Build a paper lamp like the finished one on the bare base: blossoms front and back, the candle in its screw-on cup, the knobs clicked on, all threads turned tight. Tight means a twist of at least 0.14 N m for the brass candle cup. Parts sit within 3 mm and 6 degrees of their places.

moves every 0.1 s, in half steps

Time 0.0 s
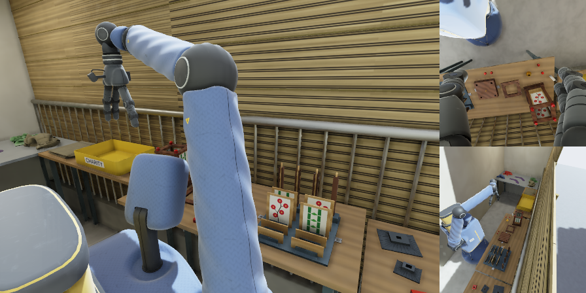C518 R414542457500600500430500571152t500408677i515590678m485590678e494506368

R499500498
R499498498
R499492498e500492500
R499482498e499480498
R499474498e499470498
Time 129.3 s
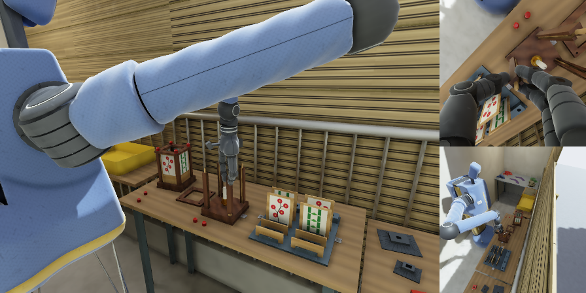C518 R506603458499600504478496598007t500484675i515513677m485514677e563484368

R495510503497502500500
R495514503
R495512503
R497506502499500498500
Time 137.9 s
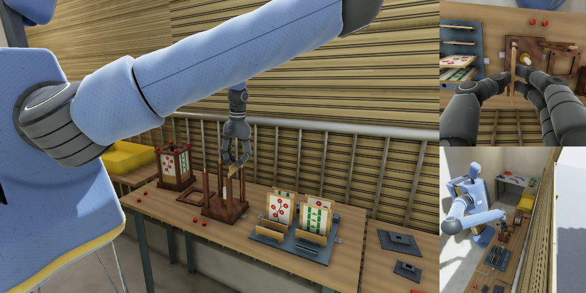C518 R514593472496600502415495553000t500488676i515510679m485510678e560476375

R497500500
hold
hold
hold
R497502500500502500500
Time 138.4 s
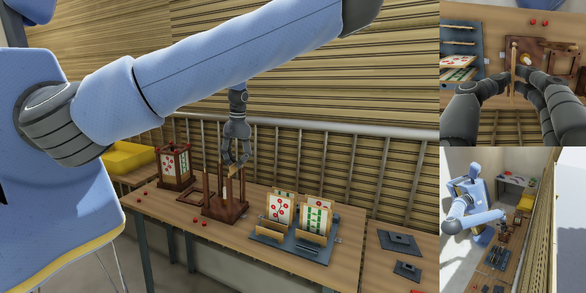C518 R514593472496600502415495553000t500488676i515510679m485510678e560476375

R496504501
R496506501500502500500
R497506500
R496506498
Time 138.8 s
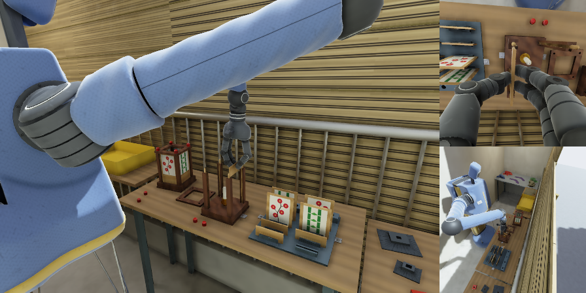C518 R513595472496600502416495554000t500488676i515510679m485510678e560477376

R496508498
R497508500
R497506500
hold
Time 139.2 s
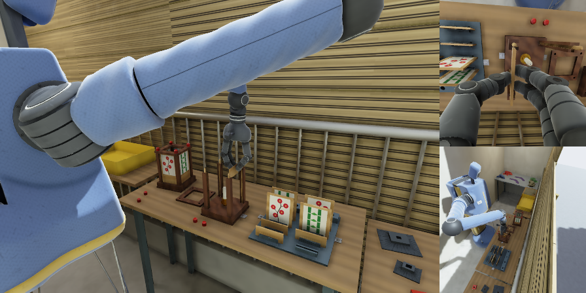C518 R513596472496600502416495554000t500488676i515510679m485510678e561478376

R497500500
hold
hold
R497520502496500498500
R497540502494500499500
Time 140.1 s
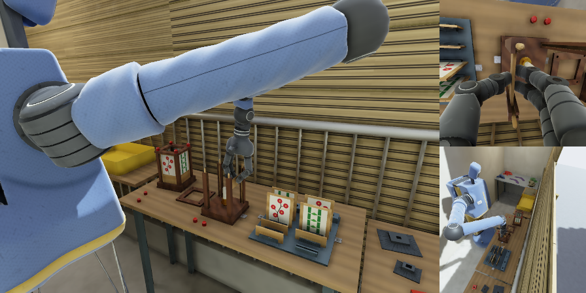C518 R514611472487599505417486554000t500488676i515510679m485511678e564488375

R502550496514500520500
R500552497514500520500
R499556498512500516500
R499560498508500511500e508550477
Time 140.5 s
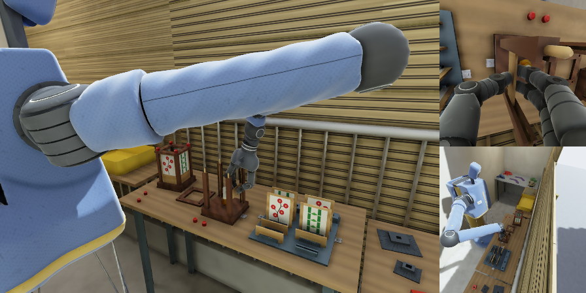C518 R514623472474596512420471552000t500489676i515510679m485511678e568501364

R497564500e507540495
R498564501e506538505
R496550501e505532507
R497534500e502522503
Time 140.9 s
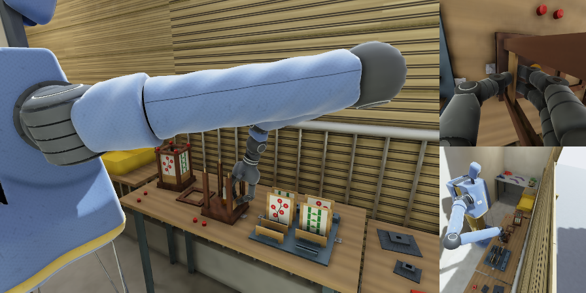C518 R514635472473595513420470552000t500489676i515510679m485511678e569509365

R497518500e502512499
hold
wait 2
Rt500510496i500489495m500491496
Rt500503499i500496499m500497499
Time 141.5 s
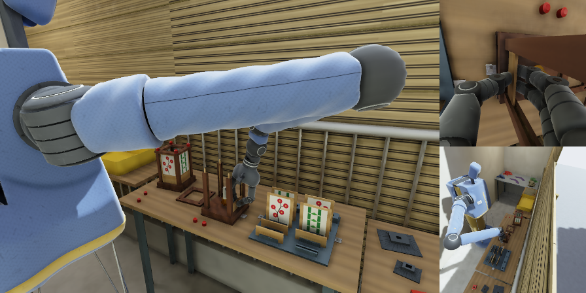C518 R514636472473595514420470552000t500489676i515511679m485511678e569510365

Rt500499500i500501500m500501500
Rt500498500i500502500m500502500
Rt500497500i500503500m500503500
Rt500496500i500504500m500504500
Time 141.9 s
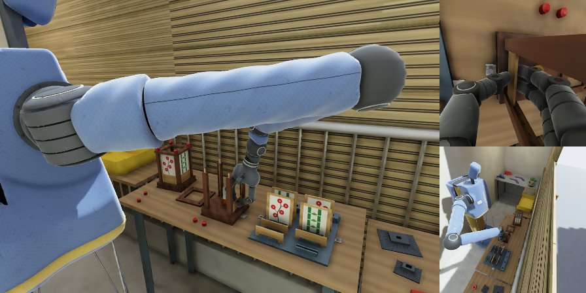C518 R514636472473595514420469552005t500486676i515514679m485514678e569510365

Rt500493500i500507499m500506500
Ri500505499m500504500
Rt500497500
hold
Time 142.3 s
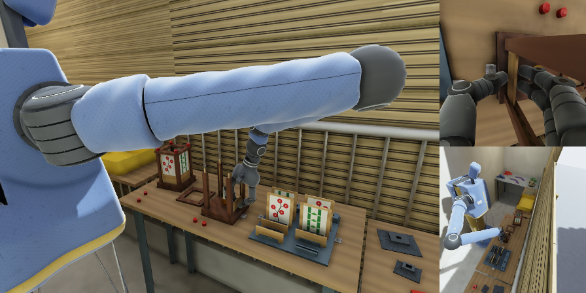C518 R514636472473595514420469552016t500480676i515519678m485518678e569510365

R497494500
R497476500
R498452501
R497430502499500498500e494460492
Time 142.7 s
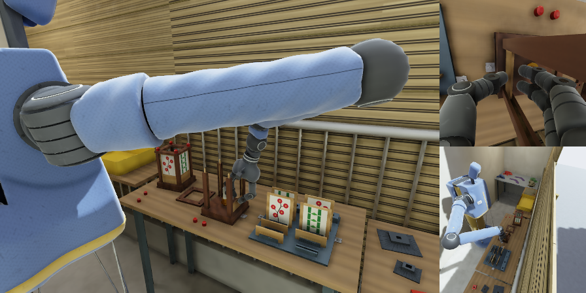C518 R514629472473595514420469552016t500480676i515519678m485519678e569508364

R496418501497500495500e492446499
R494414502492500489500e488434521
R494416502486500480500e483424546
R493420505483500475500e477416565
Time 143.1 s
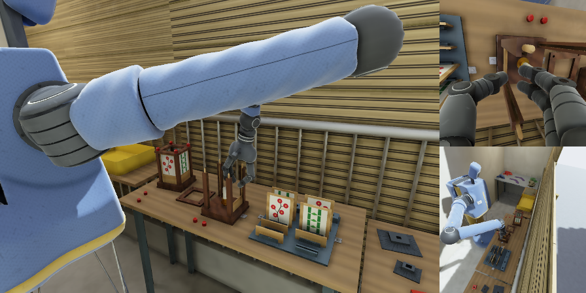C518 R514611472483598508418481554016t500480676i515519678m485519678e566494367

R497424502483498475500e473416566
R509438491488488479500
R528456480491478484500
R542476473496470491500
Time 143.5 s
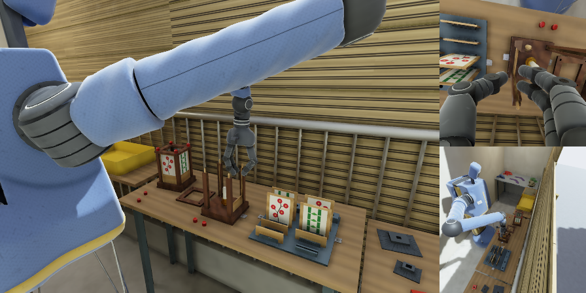C518 R518600469496600500411497545016t500480676i515519678m485519678e561480375

R547492469499464496500
R547502467503464498500e501500453
R550508467503464498500
R550510467502464496500
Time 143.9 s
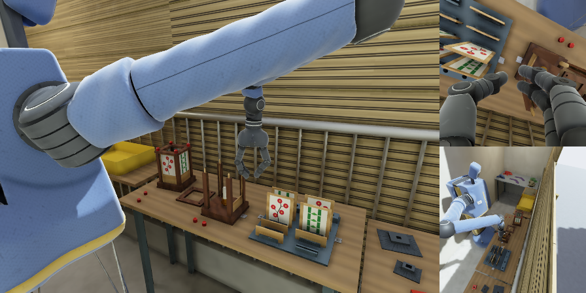C518 R529600462498600501402497519016t500480676i515519678m485519678e562479365

R549510468500464497500
R549510468500464497500
R550512467502464496500e501508456
R549512468502464496500e501508456
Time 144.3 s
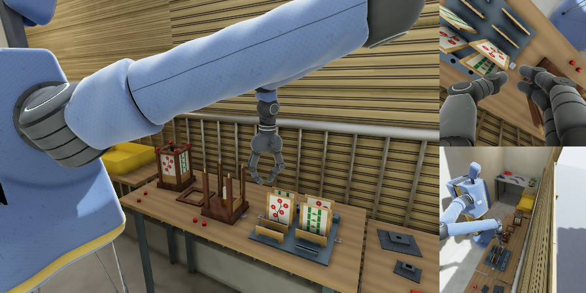C518 R541603455499600501400499491016t500480676i515519678m485519678e563482355

R547510467500464497500e501508456
R549510468500464497500e500510458
R549512468502464496500e498510460
R547512469502464496500
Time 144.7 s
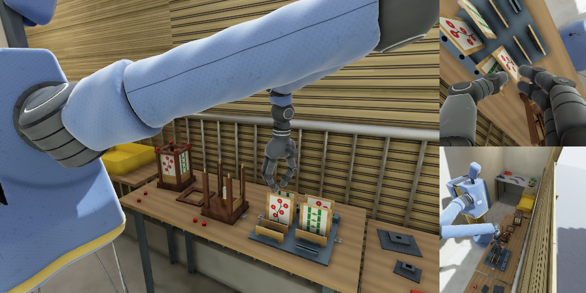C518 R552606448500600502407501464016t500480676i515519678m485519678e562484345

R547510467500464497500
R550510467500464497500
R550510467502464496500
R549512468501466494500e496508466
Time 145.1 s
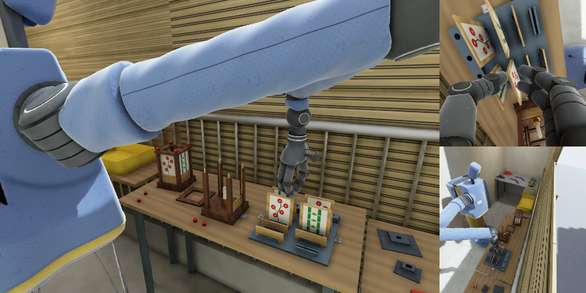C518 R564608441501600503419503441016t500480676i515519678m485519678e562487336

R549512468501464494500e495504469
R549510468499464496500e498516470
R549510468500466497500e501538460
R543520470500468497500e502540464
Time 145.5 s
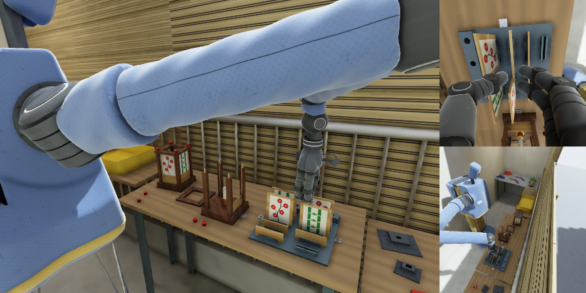C518 R575611434502600504438504422016t500480676i515519678m485519678e562491329

R536530475499472496500
R521534488499484496500
R507534495500494497500
R498522497
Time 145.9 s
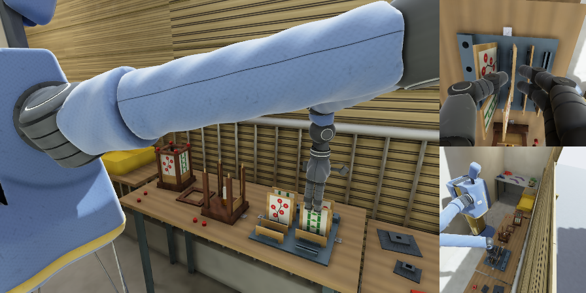C518 R579618432503600504447505415016t500480676i515519678m485519678e562496327

hold
hold
hold
Rt500503501i500495500m500495500
Rt500504501i500494500m500494500
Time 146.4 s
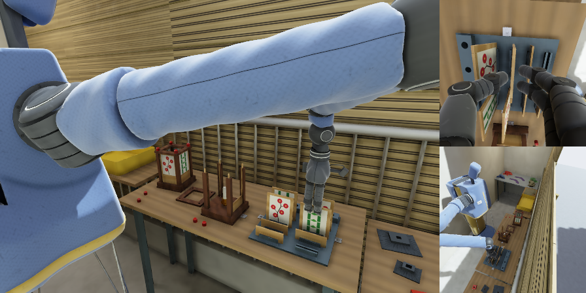C518 R579619432503600504447505415015t500481676i515518678m485518678e562496327

Rt500505500
Rt500506500i500494500m500494500
Rt500506500i500494500m500494500
Rt500505500i500494500m500494500
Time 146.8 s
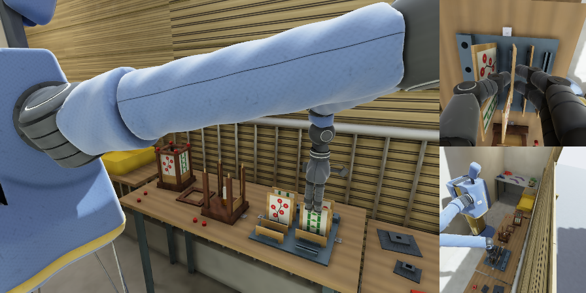C518 R579619432503600504447505416003t500487677i515512679m485511679e562496327

Rt500503498i500497498m500497498
Rt500509495i500494496m500494496
Rt500514493i500490495m500490495
Rt500515493i500489495m500489495
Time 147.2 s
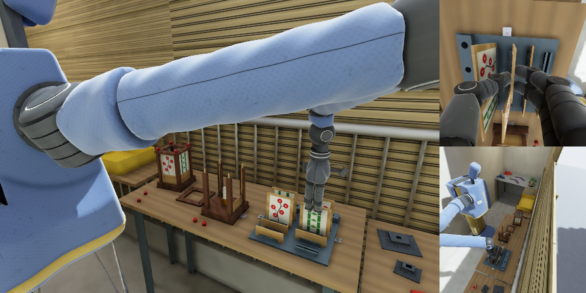C518 R579619432503600504447505416000t500488676i515511678m485510678e562496327

R498494501
R497476500
R494456499500502500500
R479440491500512500500e489480478
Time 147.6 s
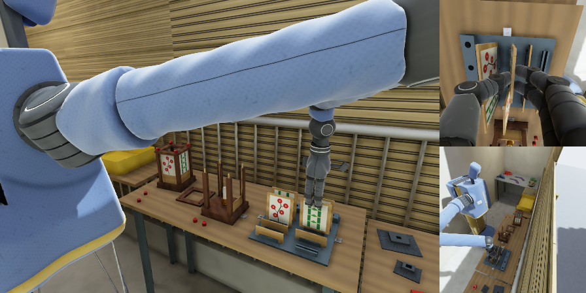C518 R579614431503600504446505416000t500488676i515511678m485510678e562495325

R460436482501522502500e485480469
R441442475500528503500e486486466
R431452475500534503500e487492468
R425458480498538504500e490492475
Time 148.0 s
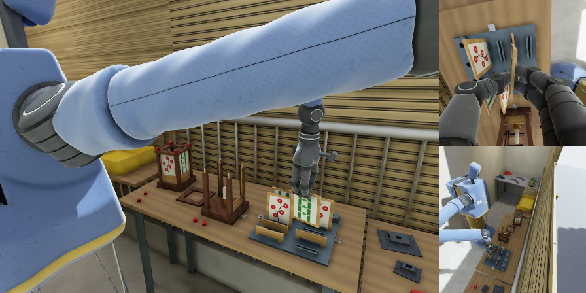C518 R568602427503600505430506429000t500488676i515511678m485510678e558492318

R422460486499538506500e492492481
R422460496499536506500e494488492
R423460502499536506500e495480503
R425460516498536504500
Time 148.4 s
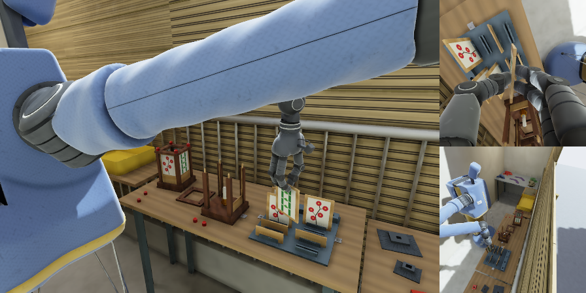C518 R550592425502600504412503453000t500488676i515511678m485510678e557489316

R425460526498538504500
R429460535499538506500
R435460543499536506500e497448548
R440460550498536504500e492428562
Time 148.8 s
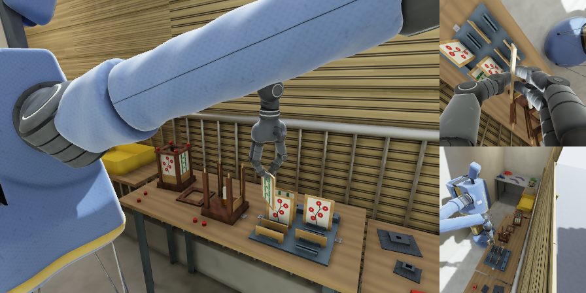C518 R536584433500600503402501480000t500488676i515511678m485510678e557480325

R443458555500536503500e490436563
R450460557501536504500e494454561
R454460559499538506500e497462561
R457460564499538506500e496464567
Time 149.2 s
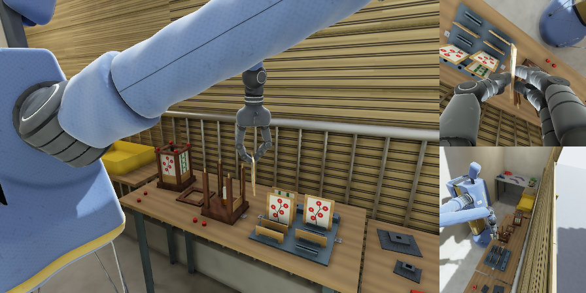C518 R525575446499600503400499508000t500488676i515511678m485510678e555467339

R460460568500536503500e493466566
R461460566500536503500e490468566
R464460567500536503500
R468464569500536503500
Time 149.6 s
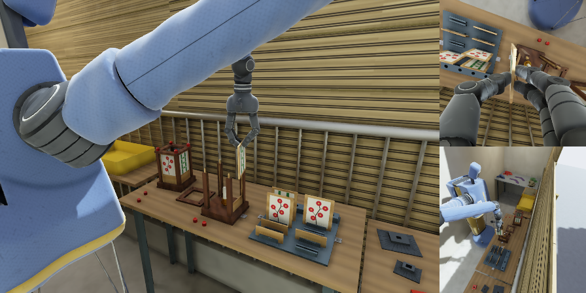C518 R518567461498600502406497535000t500488676i515511678m485510678e553459355

R471474567500536503500
R474496557500530503500
R481518543500522503500e500504549
R490530524500512500500
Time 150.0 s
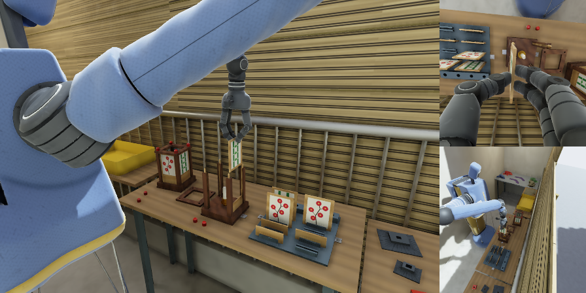C518 R513567472497600502415496553000t500488676i515511678m485510678e552458368

R494528509
R497518500
hold
hold
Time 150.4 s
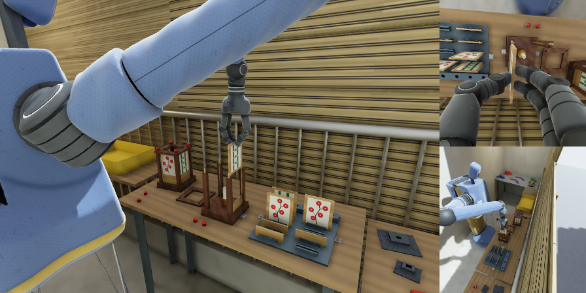C518 R513571472497600502416496553000t500488676i515511678m485510678e553459371

hold
R498502501
R498506501
R498508501
R498508501
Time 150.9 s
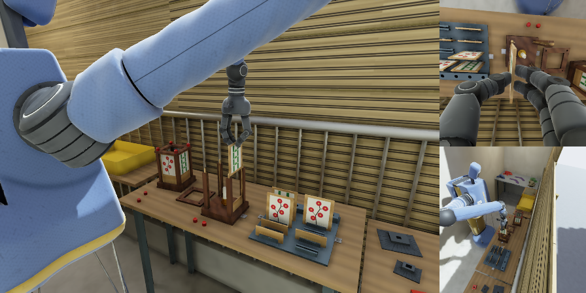C518 R513572473497600502415496553000t500488676i515511678m485510678e553460371

R497508500
R497506500
R497506500
R497506500
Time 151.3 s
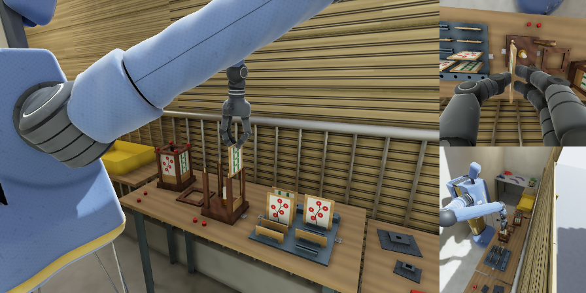C518 R514573473497600502415496553000t500488676i515511678m485510678e554461371

hold
hold
hold
R494522499
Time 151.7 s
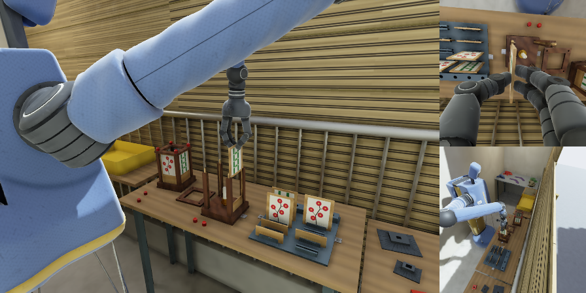C518 R514574473497600502415496553000t500488676i515511678m485510678e554461371

R494548499e511522509
R497570500502500499500e515534514
R497580500e519542516
R496588498e521550522
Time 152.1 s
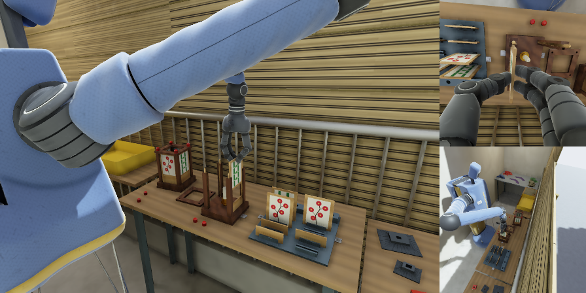C518 R514590472497600503415496553000t500488676i515511678m485510678e557468375

R496584501e519548521
R496566501e514540517
R497546500e510528510
R496524498
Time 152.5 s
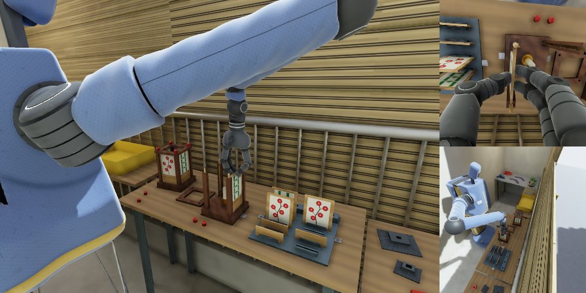C518 R513604472497600503415496553000t500488676i515510678m485510678e560476379

hold
hold
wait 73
Rt500507497i500495498m500494497
Rt500499500i500499500m500499500
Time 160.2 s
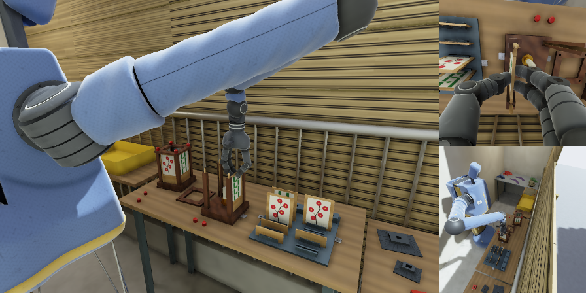C518 R513604472497600503415496553000t500488676i515511678m485511678e560477379

Rt500498500i500501500m500501500
Rt500497500i500503500m500503500
Rt500497500i500504500m500504500
Rt500494500i500508500m500508500
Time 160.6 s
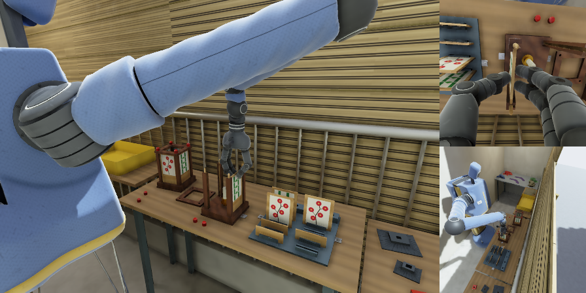C518 R513604472497600503415496553007t500484676i515514678m485514678e560477379

Ri500506500
Rt500496500
Ri500502500
Rt500499500
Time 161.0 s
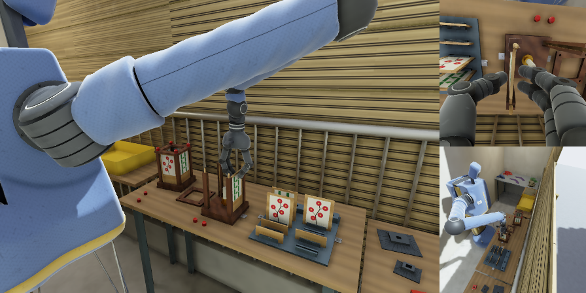C518 R513604472497600503415496553017t500480676i515519678m485520678e560477379

R498488501
R498466501
R507456493500492500500
R521460478500482500500
